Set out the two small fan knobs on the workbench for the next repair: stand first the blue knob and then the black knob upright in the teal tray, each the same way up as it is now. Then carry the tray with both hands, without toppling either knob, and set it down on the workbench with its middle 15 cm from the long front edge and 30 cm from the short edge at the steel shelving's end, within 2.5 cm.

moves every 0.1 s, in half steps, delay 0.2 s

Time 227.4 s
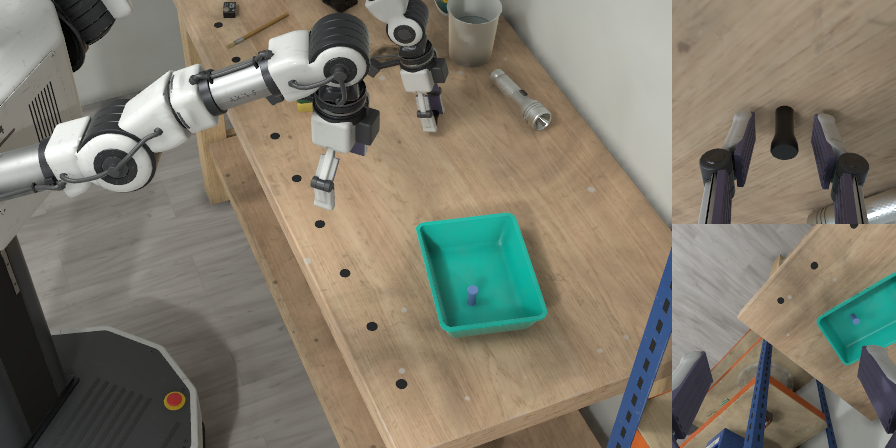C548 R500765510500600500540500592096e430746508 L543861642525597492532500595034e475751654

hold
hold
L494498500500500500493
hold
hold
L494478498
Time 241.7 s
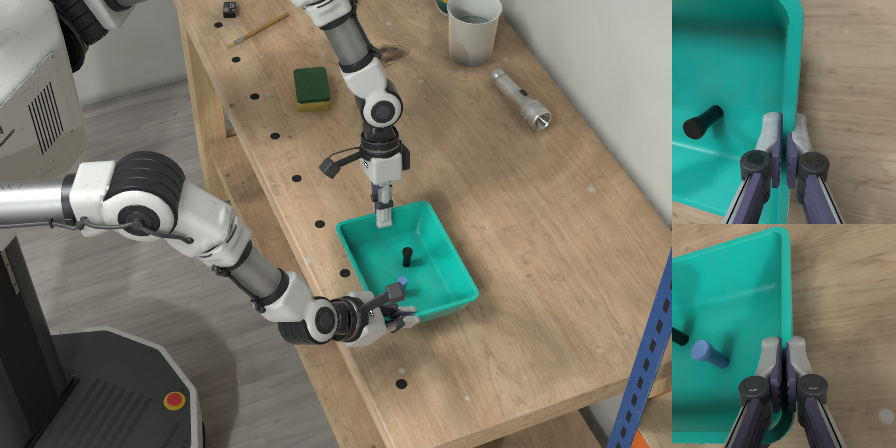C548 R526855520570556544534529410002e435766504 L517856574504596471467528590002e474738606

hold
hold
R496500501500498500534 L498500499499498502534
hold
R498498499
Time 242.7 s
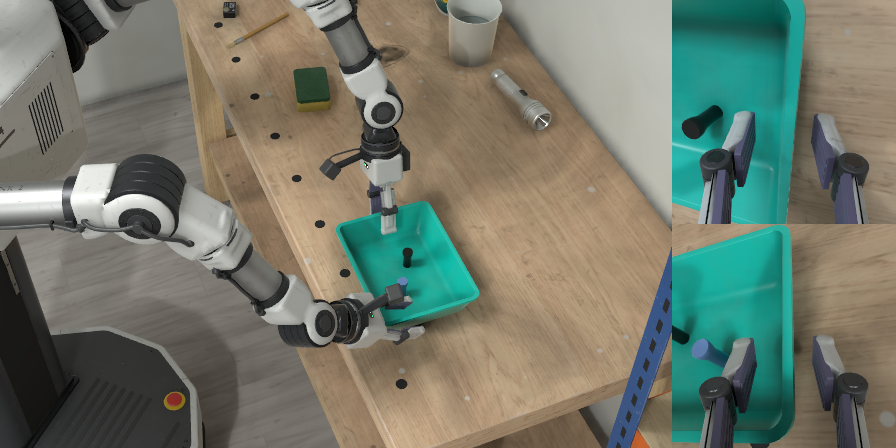C548 R525855520570555545534529411040e435765504 L517855574503596471466528590040e474737607

R469454477500500500500 L494444515
R467448475 L494436515
R467442475 L496432515
R471440476 L498430516500500500500
R473440478 L496432514
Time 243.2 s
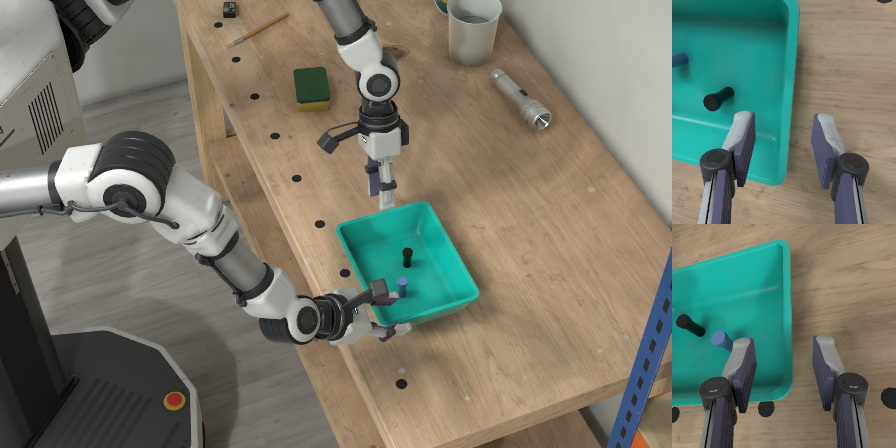C548 R518843514571555544534529410040e431752503 L517841578504596471466529589040e469727614

R477450484 L496444509
R484464490 L497460505
R491482494 L497480503
hold
hold
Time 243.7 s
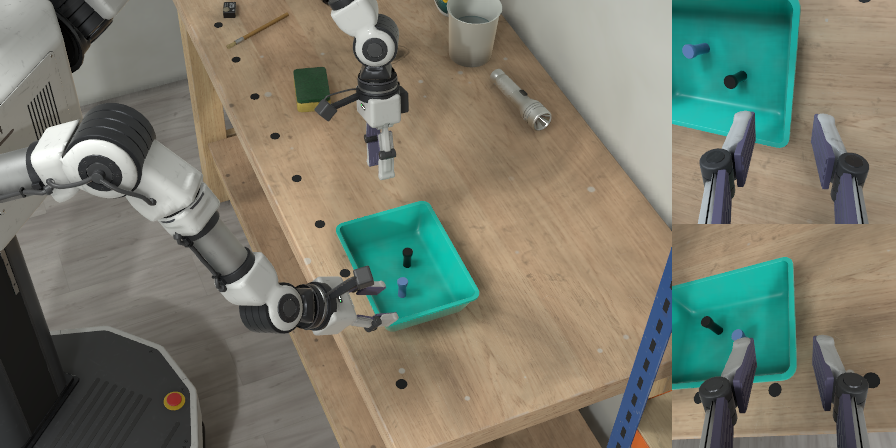C548 R514833510570555545534529410040e428742502 L516829580504596471466529589040e464720619

hold
L496496499
hold
R494496500
R494496500 L499498498
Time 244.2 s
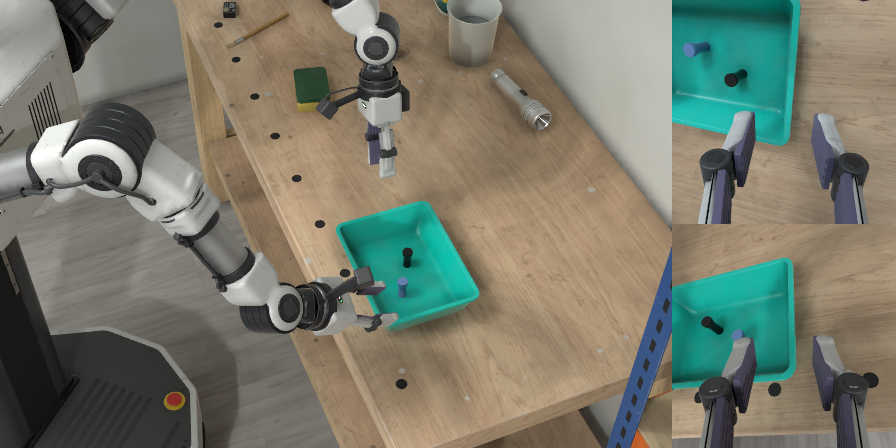C548 R514833510570555545534529411040e427742502 L516829580504596471466529589040e464720619

R494496498
hold
hold
hold
hold
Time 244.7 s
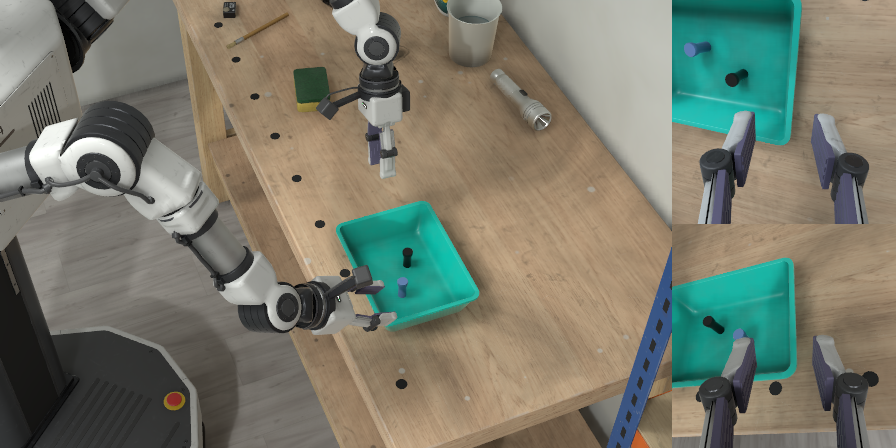C548 R514832510570555545534529411040e427741502 L517829580504596471466529589040e464720619

hold
hold
hold
hold
hold
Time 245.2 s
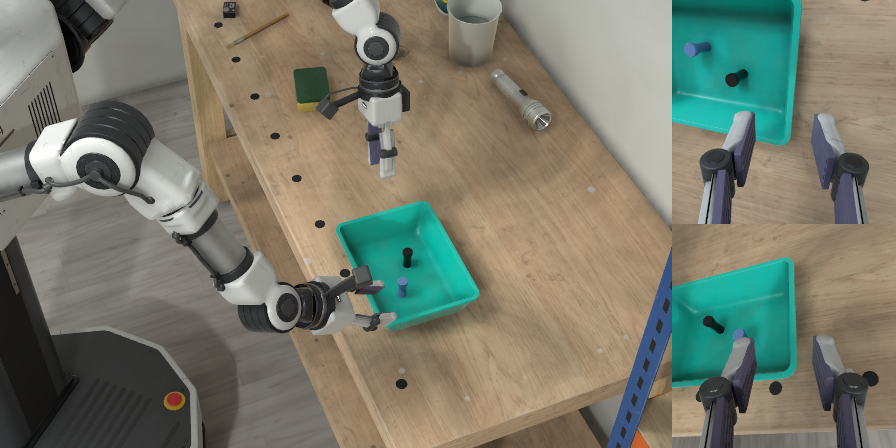C548 R514832510570555545534529411040e427741502 L517829580504596471466529589040e464720619

done
